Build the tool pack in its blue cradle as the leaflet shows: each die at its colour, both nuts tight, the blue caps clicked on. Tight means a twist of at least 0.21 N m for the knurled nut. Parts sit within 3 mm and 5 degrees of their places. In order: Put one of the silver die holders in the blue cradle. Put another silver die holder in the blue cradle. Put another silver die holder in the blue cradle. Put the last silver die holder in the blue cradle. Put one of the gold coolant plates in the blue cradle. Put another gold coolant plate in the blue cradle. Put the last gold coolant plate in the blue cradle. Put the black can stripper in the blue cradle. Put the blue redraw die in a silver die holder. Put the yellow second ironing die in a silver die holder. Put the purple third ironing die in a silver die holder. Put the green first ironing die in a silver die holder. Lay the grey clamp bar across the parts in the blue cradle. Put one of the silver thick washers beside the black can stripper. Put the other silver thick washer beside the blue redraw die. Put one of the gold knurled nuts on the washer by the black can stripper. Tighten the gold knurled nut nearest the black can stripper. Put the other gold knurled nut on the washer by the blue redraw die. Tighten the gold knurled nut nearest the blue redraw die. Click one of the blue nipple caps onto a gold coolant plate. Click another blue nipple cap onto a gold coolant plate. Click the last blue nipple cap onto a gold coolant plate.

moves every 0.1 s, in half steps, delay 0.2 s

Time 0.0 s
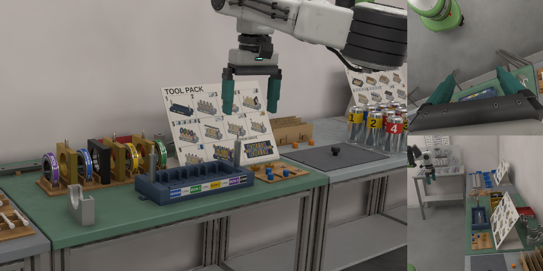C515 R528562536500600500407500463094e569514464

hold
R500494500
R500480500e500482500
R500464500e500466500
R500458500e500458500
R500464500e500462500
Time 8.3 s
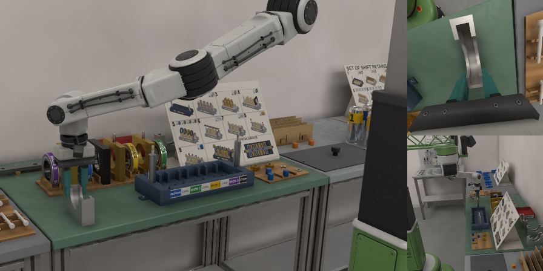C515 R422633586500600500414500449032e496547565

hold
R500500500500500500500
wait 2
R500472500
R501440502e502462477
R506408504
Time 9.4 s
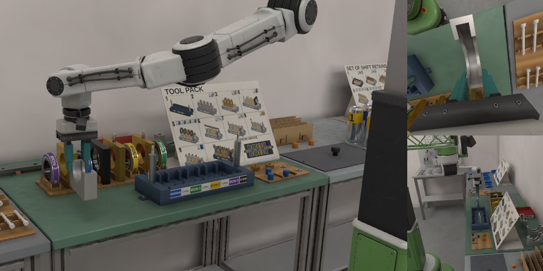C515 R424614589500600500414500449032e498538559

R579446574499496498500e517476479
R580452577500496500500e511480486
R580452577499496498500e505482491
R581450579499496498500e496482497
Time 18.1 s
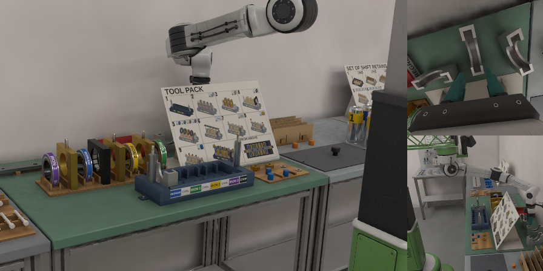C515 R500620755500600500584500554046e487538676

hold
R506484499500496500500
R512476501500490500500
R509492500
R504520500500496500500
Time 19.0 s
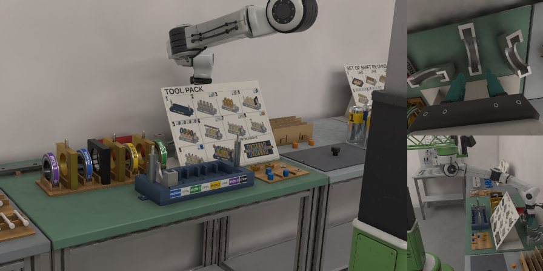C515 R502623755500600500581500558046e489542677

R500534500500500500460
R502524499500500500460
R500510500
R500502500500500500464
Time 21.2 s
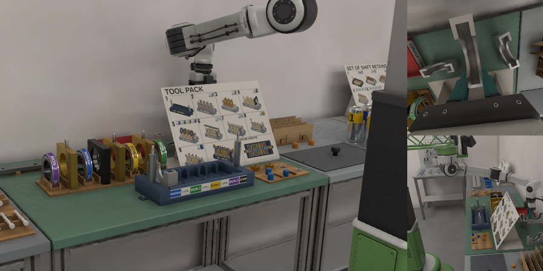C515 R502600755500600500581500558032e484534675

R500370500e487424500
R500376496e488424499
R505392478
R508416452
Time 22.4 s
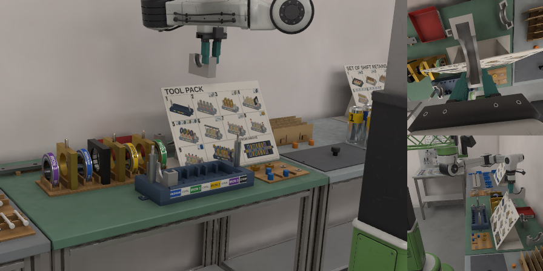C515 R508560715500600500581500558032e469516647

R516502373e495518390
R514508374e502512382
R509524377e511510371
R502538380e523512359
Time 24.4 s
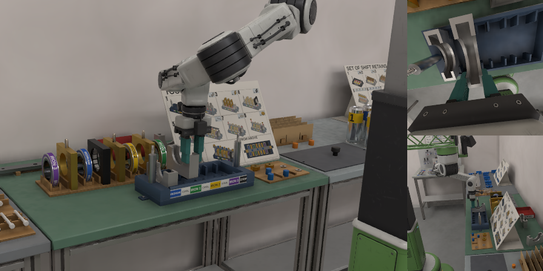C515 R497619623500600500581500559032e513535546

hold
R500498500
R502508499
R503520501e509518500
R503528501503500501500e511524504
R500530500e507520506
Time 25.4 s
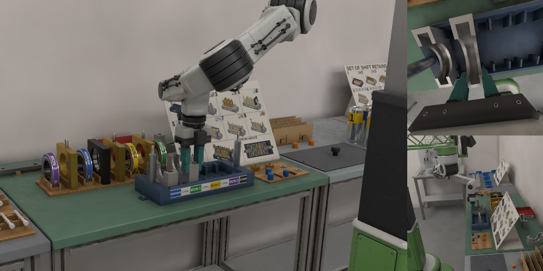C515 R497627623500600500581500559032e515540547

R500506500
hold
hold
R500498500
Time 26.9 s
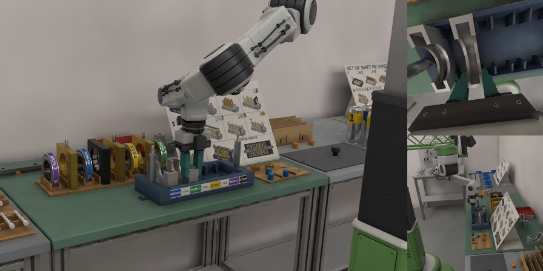C515 R497629623500600500581500559032e515541548

R500494500
R501470502
R502444510500500500509
R502422532500498500500e473478508
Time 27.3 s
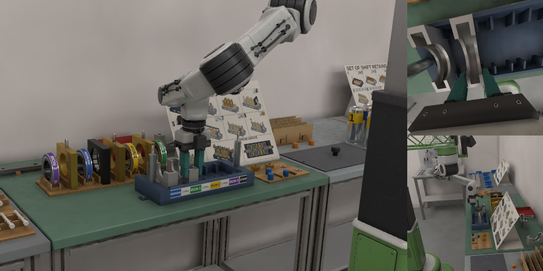C515 R497627623500600500581500559037e515540547

R502414556500496500500
R505422582500496500500
R507436600500494500500
R509444609500494500500
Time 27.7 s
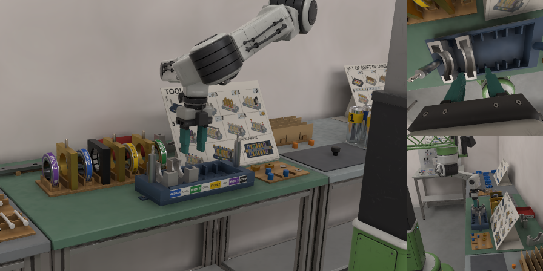C515 R498610634500600501579500561046e504536553

R509444610500494500500
R509444609500494500500
R508444611500492500500
R507444609500492500500
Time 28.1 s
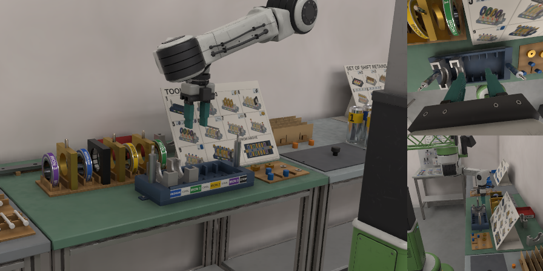C515 R499597658500600500577500564046e484540576

R509446609500494500500
R508446607500494500500e449454627
R509446609502494499500e460440627
R511448609502494499500
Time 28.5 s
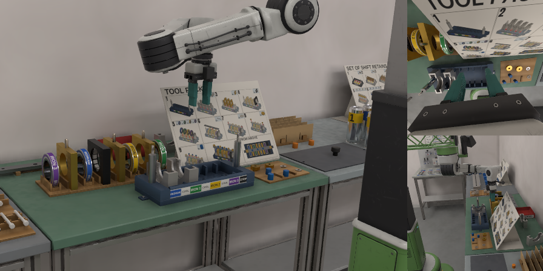C515 R500587679500600500573500568046e474539598

R518452611500494500500
R524458613500494500500
R528466613501494502500
R535474612503492501500
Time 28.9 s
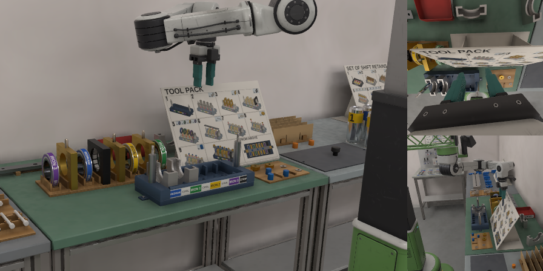C515 R504575706500600499570500572046e468527633

R541478611503492501500e527478615
R545486611500494500500e535478614
R550492611500494500500e545486611
R553496610503492501500e551486604
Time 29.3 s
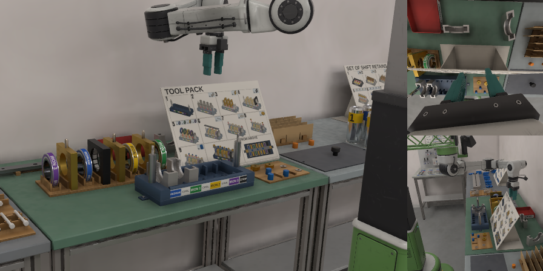C515 R513570730500600499566500575046e474523659

R554500607503492501500
R553504605501494502500
R551510600501494502500
R542530582503494501500
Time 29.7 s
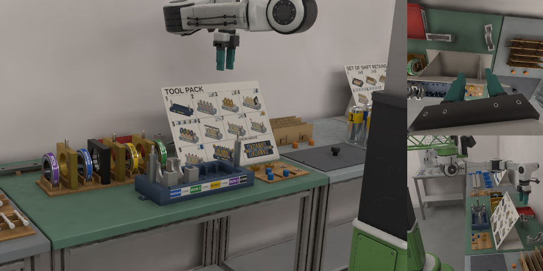C515 R525570754500600499561501579046e487520682

R531556561
R514588535503498501500e530534521
R504610514e520560506
R496622502e515574495
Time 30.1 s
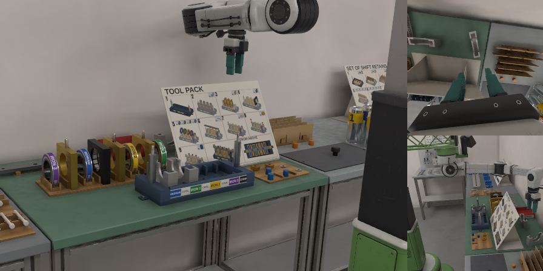C515 R532581768500600500559500581046e498525693

R497624499e515566493
R497616499500500500500
R499602498
R501580497
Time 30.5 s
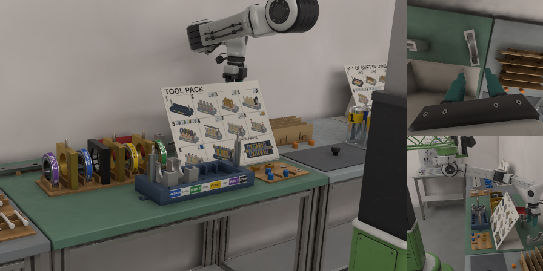C515 R532607769500600500559500581046e502539692

R499554498
R500528500
hold
hold
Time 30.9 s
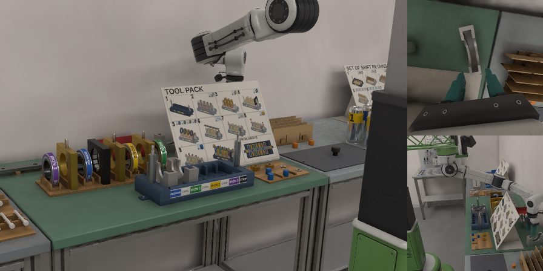C515 R532620768500600500559500581046e505545692

R499498498
hold
R500504500
R501524497
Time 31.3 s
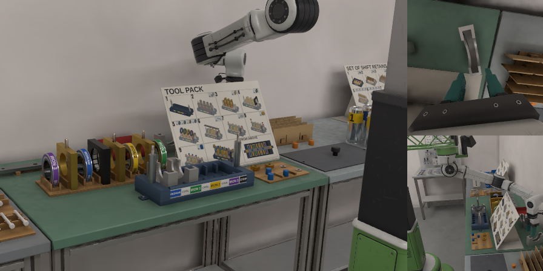C515 R532620768500600500559500581046e505545692

R505544496
R503550496
R501546497500502500460
R499536498500500500460
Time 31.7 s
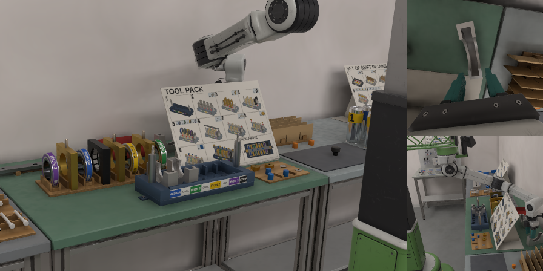C515 R532628768500600500559500581046e508549691

R502524499500500500460
R500510500503500501460
R500502500503500501466
R498500501500500500500
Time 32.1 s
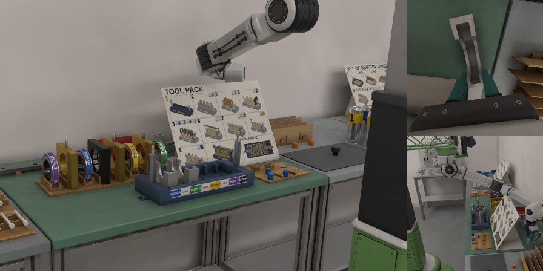C515 R532633768500600500559500581032e509552691

hold
hold
hold
R500470500e487480501
R500438500
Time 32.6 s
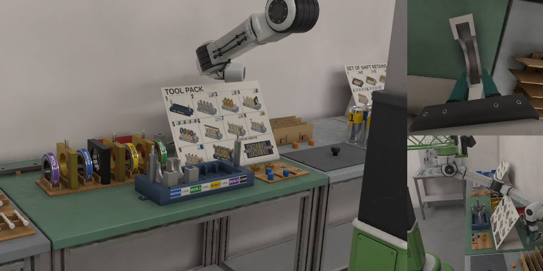C515 R532633768500600500559500581032e510552691

R499402503
R501382502
R500372500e468440502
R500370500e471432505
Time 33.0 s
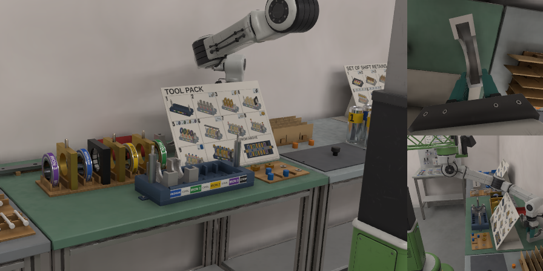C515 R532619768500600500559500581032e504543691

R500370500
R500370500
R501370502
R500374500500498500500e492434506
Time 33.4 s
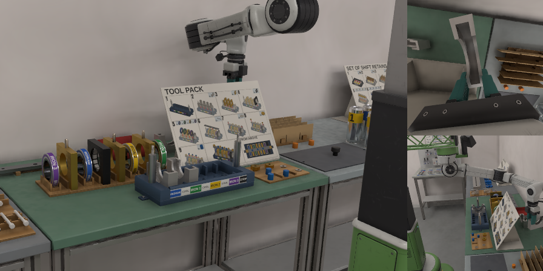C515 R532591767500600500559500581032e498530692

R495388485500488500500e481438493
R487408467501476502500
R476440445501460502500
R470466426502448499500e443486440
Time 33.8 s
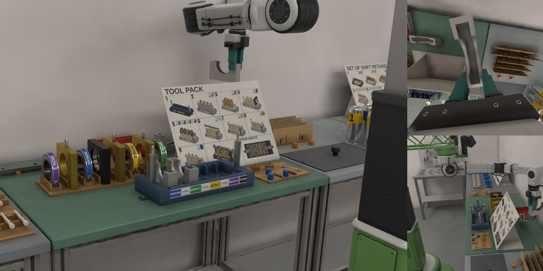C515 R531567765500600500554500584032e495518691

R464486413500438500500e438482428
R460494410500434500500e442496423
R461498408500434500500e443490416
R461498406500434500500e449482414
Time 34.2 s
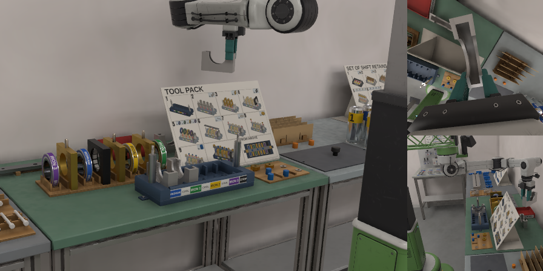C515 R524560749500600500516500599032e482516676

R461500406498432501500e452488412
R461498408500432500500e460498409
R461504406498434501500e466508408
R462502405498434501500e471518405
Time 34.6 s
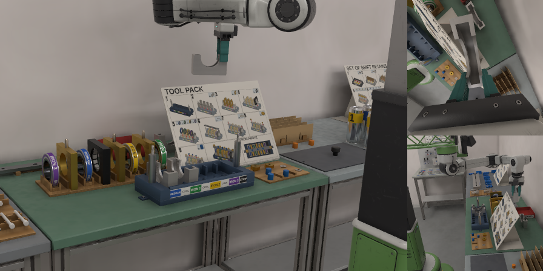C515 R517560732500600501472500596032e474514662

R465514406498432501500e480540406
R466520408500432500500e485534401
R469528406500432500500e490526392
R472538403498434501500e495518390
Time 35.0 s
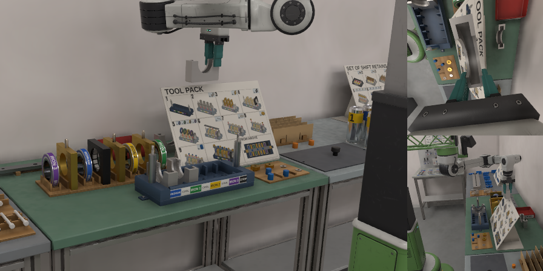C515 R508563709500600500425500566032e467520635

R475548404498434501500e504518386
R478562405498434501500e514532388
R483572406497436499500
R486578409497440499500
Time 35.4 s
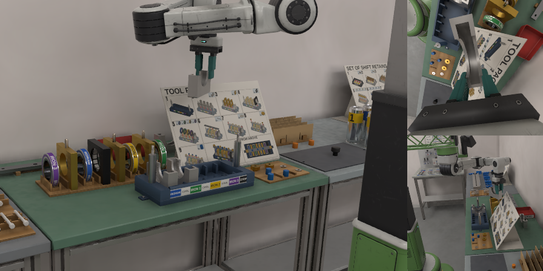C515 R502573688500600501402500521032e468526610

R488582413498442501500
R491586414498444501500
R492586416497444499500e565548399
R491584420497448499500e570542410
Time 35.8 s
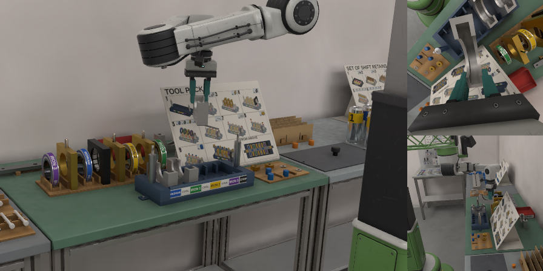C515 R499591669500600501403500476032e479540586

R494578439497460499500e560536435
R497570461497474499500
R498560481497486499500
R498548492
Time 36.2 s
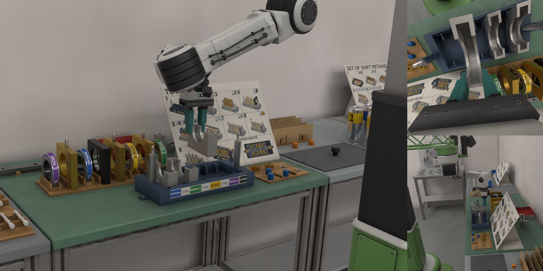C515 R498610654500600500417500444032e493548570

R500526496
hold
hold
hold
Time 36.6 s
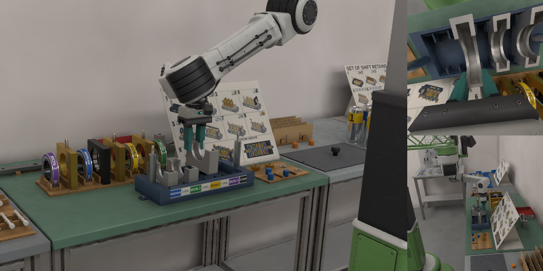C515 R498619652500600500419500441032e495551570

hold
R500508500
R501522502499498498500
R501528502
R500528500
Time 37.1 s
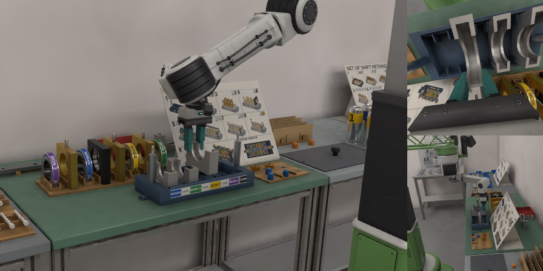C515 R497620652500600500419500441032e496553570

R502528499
R502526499
R500520500
R500512500
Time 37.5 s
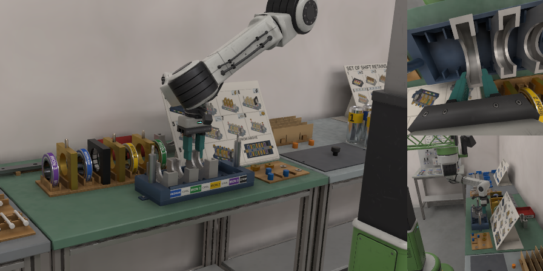C515 R497626652500600500420500441032e497555570

R500504500
hold
hold
R500498500
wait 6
